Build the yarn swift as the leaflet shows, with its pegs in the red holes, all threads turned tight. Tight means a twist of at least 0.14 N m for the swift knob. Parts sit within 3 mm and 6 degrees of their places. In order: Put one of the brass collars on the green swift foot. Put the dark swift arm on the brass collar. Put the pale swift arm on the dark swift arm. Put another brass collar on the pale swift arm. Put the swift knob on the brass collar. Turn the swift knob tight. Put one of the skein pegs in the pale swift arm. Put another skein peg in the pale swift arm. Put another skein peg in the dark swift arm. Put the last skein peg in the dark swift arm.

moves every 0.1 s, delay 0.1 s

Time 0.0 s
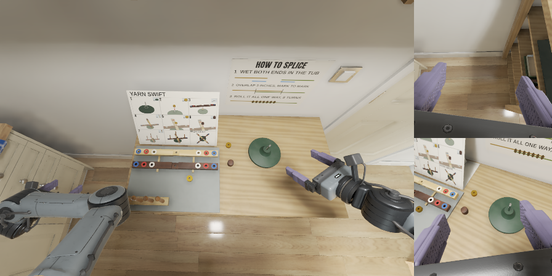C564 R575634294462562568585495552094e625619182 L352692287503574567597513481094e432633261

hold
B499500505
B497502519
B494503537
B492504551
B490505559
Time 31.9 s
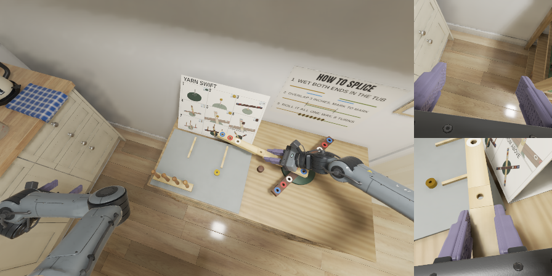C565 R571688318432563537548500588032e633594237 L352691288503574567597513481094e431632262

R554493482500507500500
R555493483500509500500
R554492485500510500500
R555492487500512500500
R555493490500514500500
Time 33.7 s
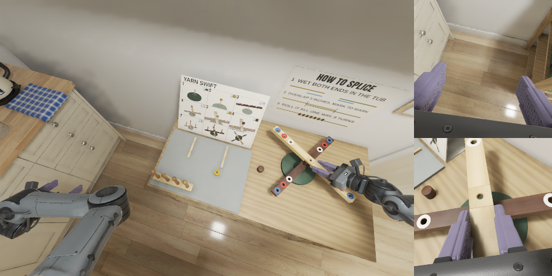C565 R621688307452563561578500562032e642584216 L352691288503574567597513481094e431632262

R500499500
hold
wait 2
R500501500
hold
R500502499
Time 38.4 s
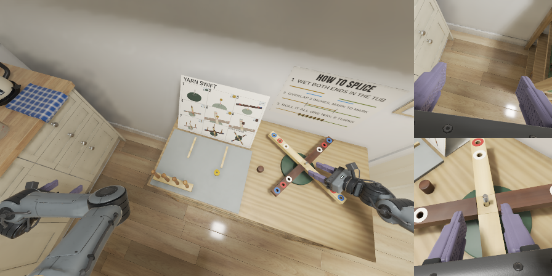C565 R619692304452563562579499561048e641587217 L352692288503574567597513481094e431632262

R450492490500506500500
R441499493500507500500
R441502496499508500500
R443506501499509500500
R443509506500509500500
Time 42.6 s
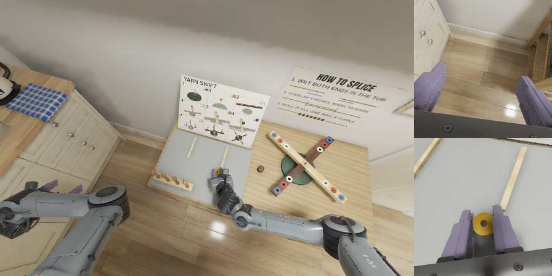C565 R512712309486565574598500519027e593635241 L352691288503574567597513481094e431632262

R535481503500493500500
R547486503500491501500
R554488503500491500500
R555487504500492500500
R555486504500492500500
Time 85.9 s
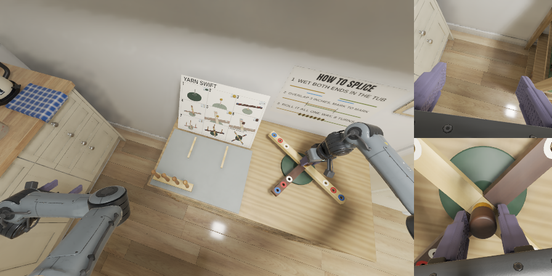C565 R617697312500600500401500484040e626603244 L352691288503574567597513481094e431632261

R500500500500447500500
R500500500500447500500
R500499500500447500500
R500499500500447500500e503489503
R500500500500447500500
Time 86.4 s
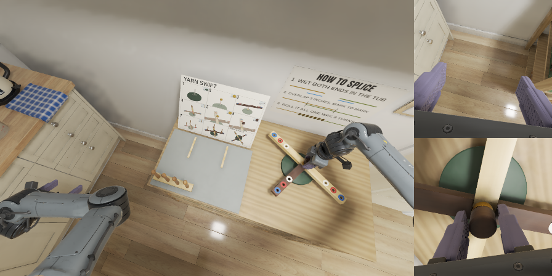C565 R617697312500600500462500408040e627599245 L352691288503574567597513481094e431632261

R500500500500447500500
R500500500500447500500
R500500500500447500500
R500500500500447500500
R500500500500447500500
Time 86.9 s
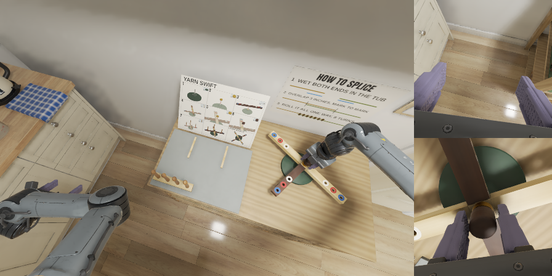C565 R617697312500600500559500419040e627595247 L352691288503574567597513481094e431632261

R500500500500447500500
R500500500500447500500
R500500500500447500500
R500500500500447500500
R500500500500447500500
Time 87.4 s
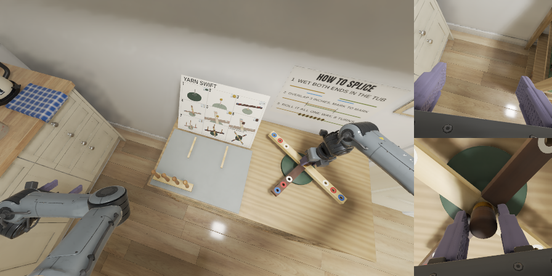C565 R617697312500600500600500508040e628592249 L352691288503574567597513481094e431632261

R500500500500447500500e501489503
R500499500500451501460
R501499500500470500500
R501500500500490500500
hold
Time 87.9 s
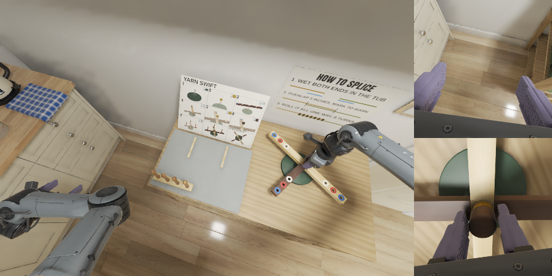C565 R617697312500600500566500576040e628588251 L352691288503574567597513481094e431632261

R500500500500500500500
R499500500
hold
hold
R500500500500519500500
R500500500500539500500
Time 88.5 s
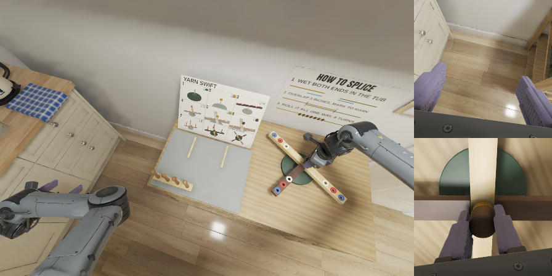C565 R617697312500600500568500573031e628588251 L352691288503574567597513481094e431632261

R500500500500545500500
R500500500500545500500
R500501501500545500500
R500501501500546500500
R500501501500546500500
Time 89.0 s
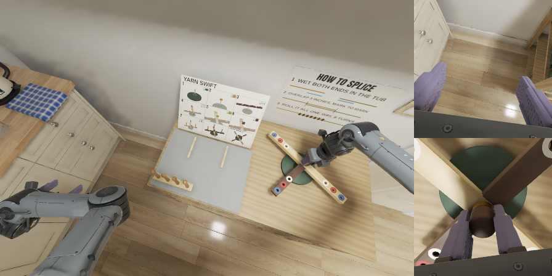C565 R617697312500600500600500496031e628591249 L352691288503574567597513481094e431632261

R500501501500546500500
R500501499500546500500
R500500499500543500500
R500500499500527500500
R500501500500510500500
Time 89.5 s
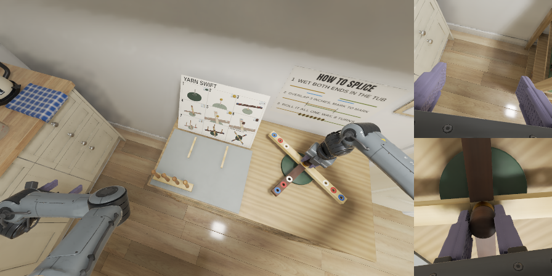C565 R617697312500600500566500425032e628595247 L352691288503574567597513481094e431632261

hold
hold
R500501500500500500513
hold
hold
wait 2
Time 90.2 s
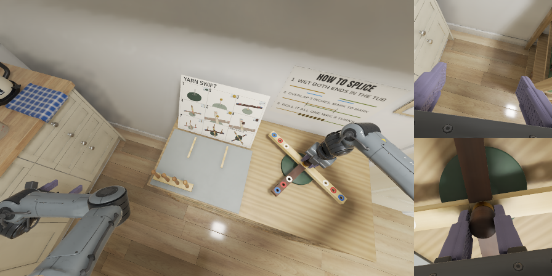C565 R617697312500600500563500423038e628595247 L352691288503574567597513481094e431632261

hold
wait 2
R500499500500477500496
R500499500500454500500
R500500500500446500500
R500500500500446500500e501489505
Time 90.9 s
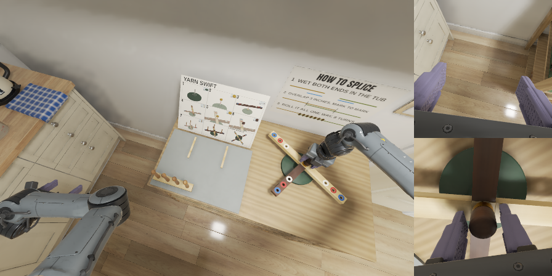C565 R617697312500600500586500449044e628594248 L352691288503574567597513481094e431632261

R500500500500446500500
R501500500500450500500
R500500499500469500500
R500500500500489500460
hold
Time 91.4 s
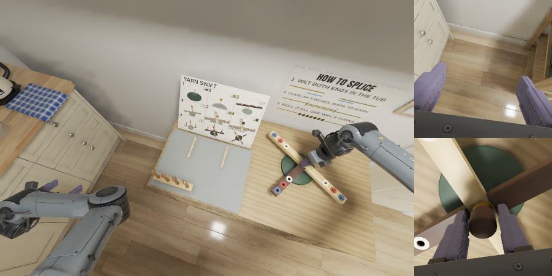C565 R617697312500600500594500535040e628590250 L352691288503574567597513481094e431632261

hold
hold
R500500500500504500500
R500500500500524500500
R500500500500545500500
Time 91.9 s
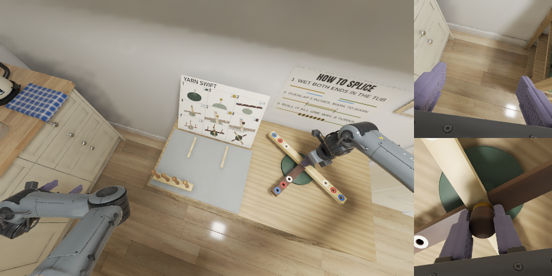C565 R617697312500600500595500530031e628590250 L352691288503574567597513481094e431632261

R500500500500554500500
R500500500500555500500
R500500501500555500500
R500500500500552500500
R500501500500533500500
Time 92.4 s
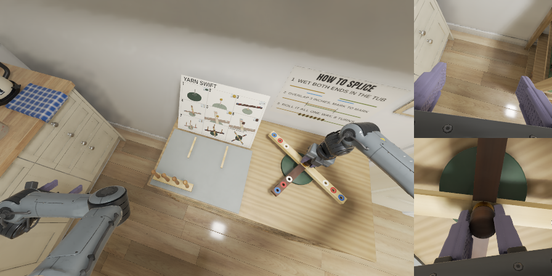C565 R617697312501600500577500436032e628594248 L352691288503574567597513481094e431632261

hold
hold
hold
R500500499500501500513
hold
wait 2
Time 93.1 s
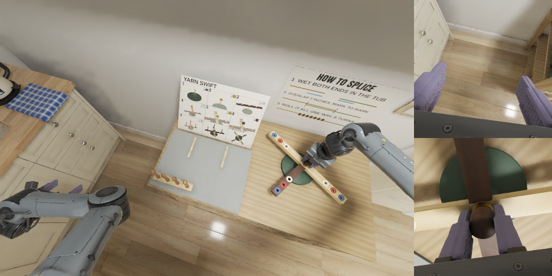C565 R617697312500600500563500422033e628595247 L352691288503574567597513481094e431632261

R500500500
hold
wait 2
R500490500
R499479500500499500496
R494473499501494498500
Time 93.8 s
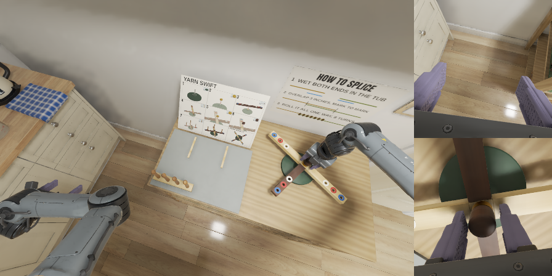C565 R616695312500600500563500422044e628594247 L352691288503574567597513481094e431632261

R485474497503488496500
R473483494507481494500
R462493492509474493500
R453498490510471494500
R448499491511471495500
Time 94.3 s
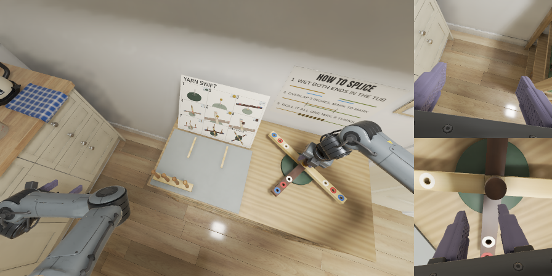C565 R605684310508599511583500443040e633590242 L352691288503574567597513481094e431632261

R446500490512473496500e499503498
R443501490511475497500
R442500490511475499500
R442500488511475500500
R442499487512474501500
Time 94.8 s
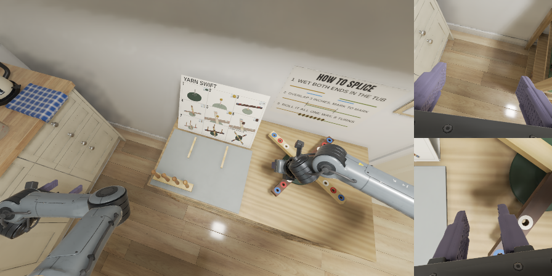C565 R575684304503594535600500492040e632593241 L352691288503574567597513481094e431632262

R441499487512474502500
R442498485512474503500
R442499484511474505500e496511498
R442502485510476505500e491514504
R441504486509478506500e485520508
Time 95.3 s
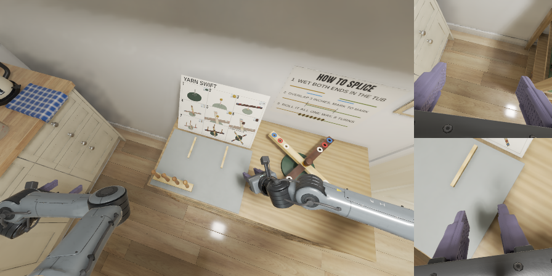C565 R542684296478584550591500540040e630600240 L352691288503574567597513481094e431632262

R441507486508480506500e481523510
R442508486507482506500
R442509487506483506500
R443510487505484506500
R446510487504485505500
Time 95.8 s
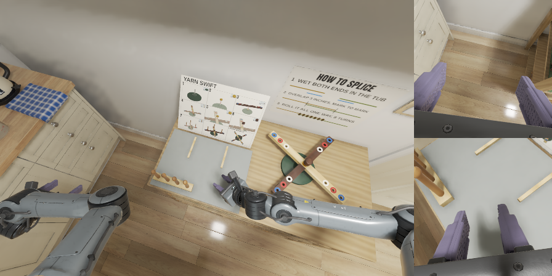C565 R510687289452573548571500571040e618612246 L352691288503574567597513481094e431632262

R452509488504487505500
R464507491503490504500
R477504494501494502500
R489501498500497501500
R497501499
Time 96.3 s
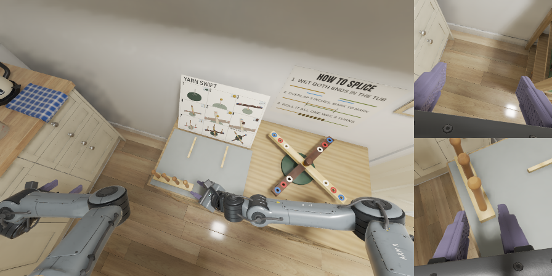C565 R487691283437566540554500584040e605621251 L352691288503574567597513481094e431632262

hold
hold
R495506504
R489513507
R484515510
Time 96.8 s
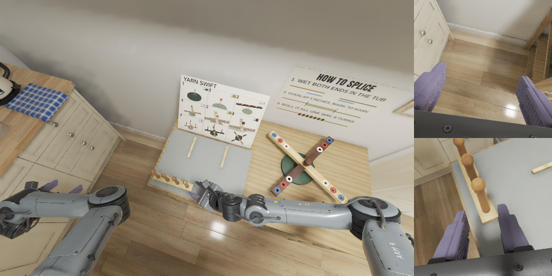C565 R485693284436566540553500585040e603622252 L352691288503574567597513481094e431632261

R483515511
R483514511
R483511510
R485509509
R488507507
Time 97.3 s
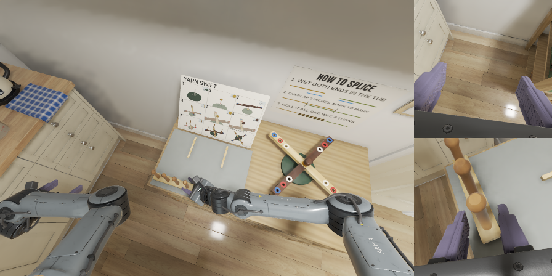C565 R476700290436566540553500585040e592626255 L352691288503574567597513481094e431632262

R493504504
hold
hold
hold
R500500500500500500460
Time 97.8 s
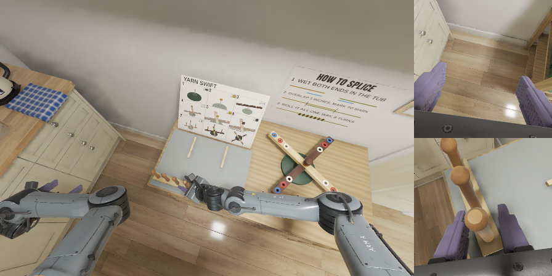C565 R473702292436566540553500585040e588628256 L352691288503574567597513481094e431632261

hold
hold
hold
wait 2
R500498500
R500489500
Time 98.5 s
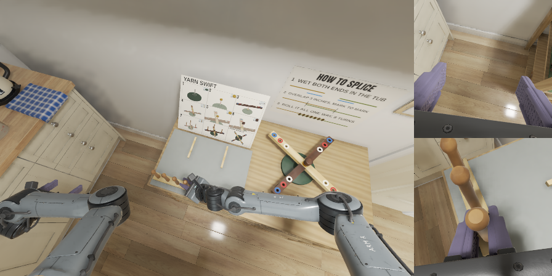C565 R473703292436566540553500585018e588628256 L352691288503574567597513481094e431632261

R501479500
R506470500
R515466500500501500500
R533476501500503500500e533482497
R549488501500505501500
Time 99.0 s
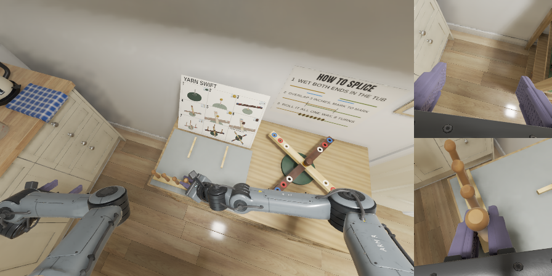C565 R476690292437566540554500584018e595623257 L352691288503574567597513481094e431632261

R556494501500506501500
R558495500500507500500
R558494501500509500500
R558494503500510500500
R559494505501512500500
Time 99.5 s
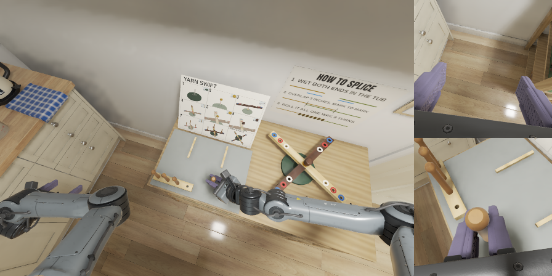C565 R506685292442566548564501577018e618612246 L352691288503574567597513481094e431632261

R559494506500514500500
R559494506500517500500e525477474
R559493508500520500500
R561494509500522500500
R561495508500524500500
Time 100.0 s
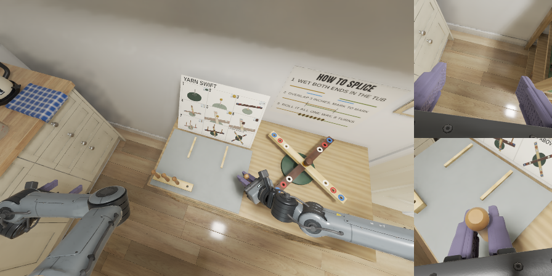C565 R539681295459566563584501555018e634600230 L352691288503574567597513481094e431632261

R562495504501525499500
R561495500501524499500
R561497497500523500500
R561498494500523500500
R561498491500522500500
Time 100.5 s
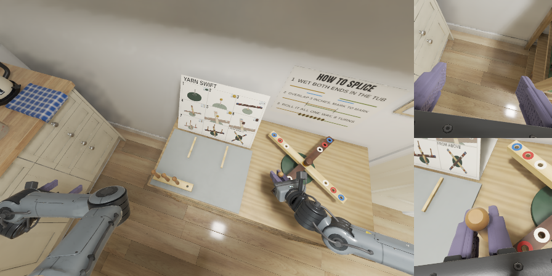C565 R573679296490566575599501513018e640590218 L352691288503574567597513481094e431632261

R561499488500522499500
R561500488500522499500
R560500489500523500500
R556500490500522500500
R550500491500519499500
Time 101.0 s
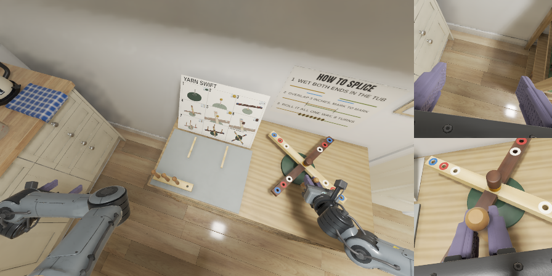C565 R607678289522566572595501470018e644581209 L352691288503574567597513481094e431632261

R538500494500515499500
R526500497500510500500
R513500499500505500500
hold
hold
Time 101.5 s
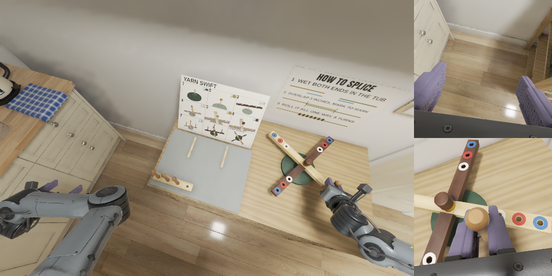C565 R626678286539566564585500448018e644577207 L352691288503574567597513481094e431632261

hold
hold
R512500499
R524501498
R534501498
R536502498
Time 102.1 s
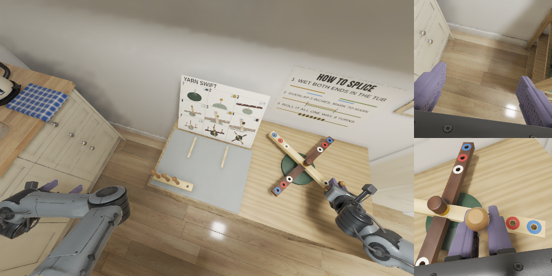C565 R631678286539565564585500448018e645574206 L352691288503574567597513481094e431632261

R527506498
R515510499
R506513500
R502514500
R500513500
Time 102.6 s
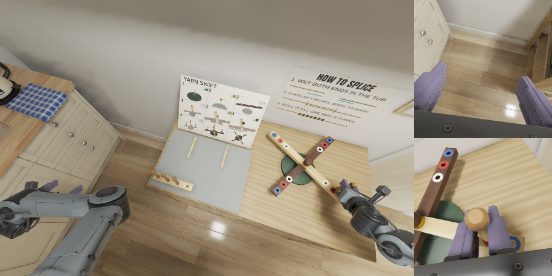C565 R643682285539566564585500448018e645573205 L352691288503574567597513481094e431632261

R499512500
R500511500
R500510499
R500506499
hold
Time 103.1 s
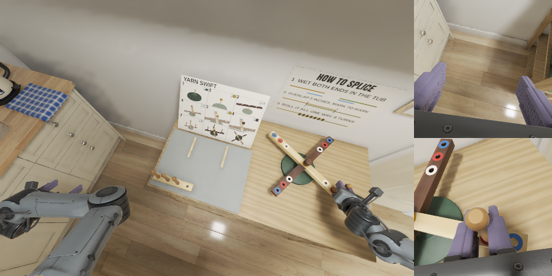C565 R643689285539566564585500448018e644578207 L352691288503574567597513481094e431632261

hold
R500500500500501500521
hold
hold
hold
hold
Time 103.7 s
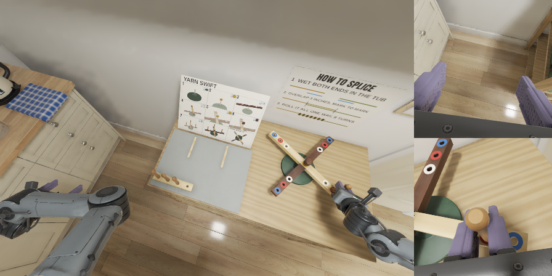C565 R643690285540566564585500447020e644579208 L352691288503574567597513481094e431632261

hold
hold
hold
hold
hold
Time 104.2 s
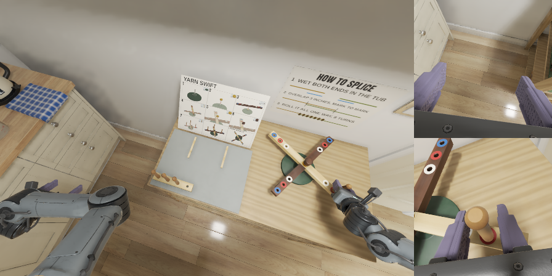C565 R643690285540566564585500447039e644579208 L352691288503574567597513481094e431632261

R495496491
R489493482
R483491473
R476490472500499500503
R463494482500495500500
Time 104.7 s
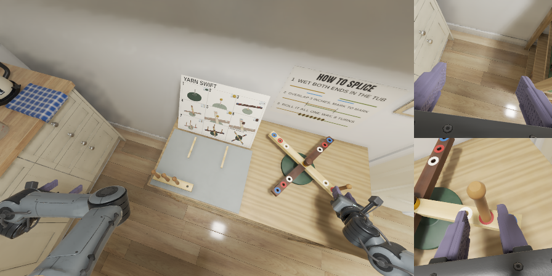C565 R637686276540566564585500447039e644576205 L352691288503574567597513481094e431632261

R451500496500492500500
R443504505500490500500e495527515
R440505508501489500503e493532517
R441504510501488500500e490534516
R440505507500487500500e488534515
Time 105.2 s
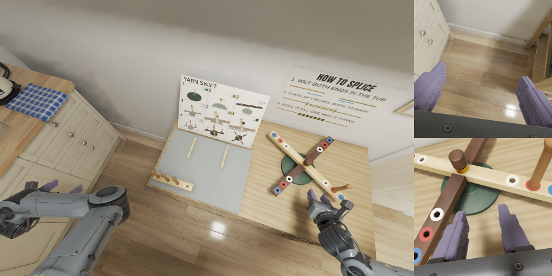C565 R608687276528566570593500463042e642586210 L352691288503574567597513481094e431632261

R440504508501486500500
R439504508501484500500
R439503507501482500500
R439503506501481500500
R438503506500480500500e486519516
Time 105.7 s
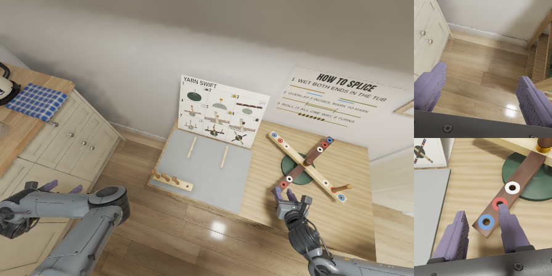C565 R575689280506565576600500492042e635603217 L352691288503574567597513481094e431632261

R438503506500479500500e487515519
R438502506501479501500e487513519
R438502505501479501500
R439502505500479500500
R439501506500479500500
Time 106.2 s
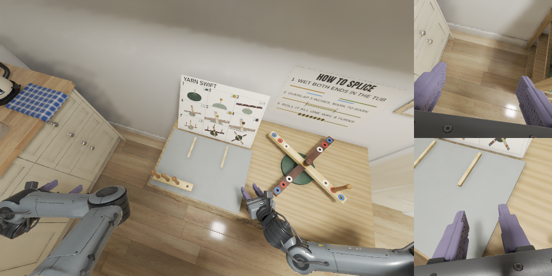C565 R540690284476564573595500531042e627613227 L352691288503574567597513481094e431632261

R439501505500479501500
R440502505500479501500e479506530
R440502505500480501500
R440502505500481501500
R440503504500481500500
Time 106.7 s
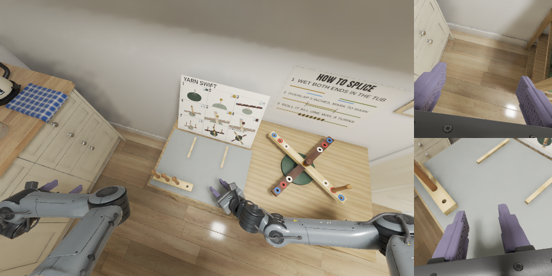C565 R506691287449563559576500565042e616618242 L352691288503574567597513481094e431632261

R441503504500482500500
R445504504500484500500
R451504503499486500500
R463503502499490500500
R476501502500494501500
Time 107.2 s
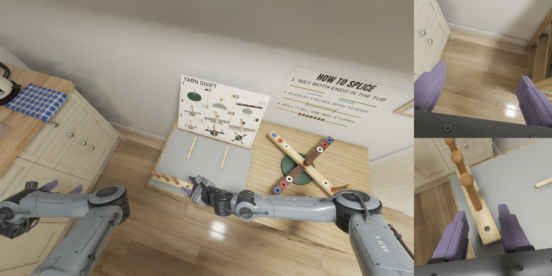C565 R476693289434563541553500585042e597623256 L352691288503574567597513481094e431632261

R489501500500497501500
R497500500
R500500500
hold
R499502500
R494508503
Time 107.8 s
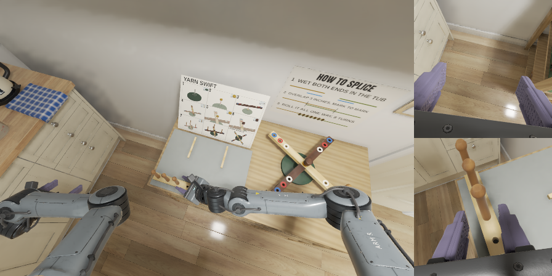C565 R471693289432562539549500587042e592624258 L352691288503574567597513481094e431632261

R488514506
R483514509
R482513511
R483511510
R485509508
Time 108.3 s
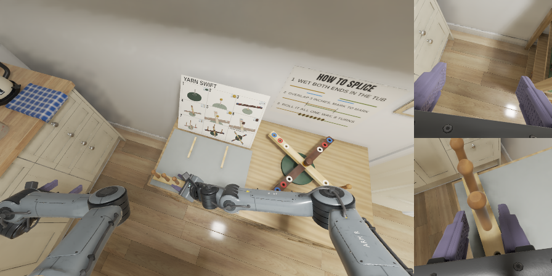C565 R465700293432562539549500587042e583627259 L352691288503574567597513481094e431632261

R491505504
hold
hold
hold
R500500500500500500460
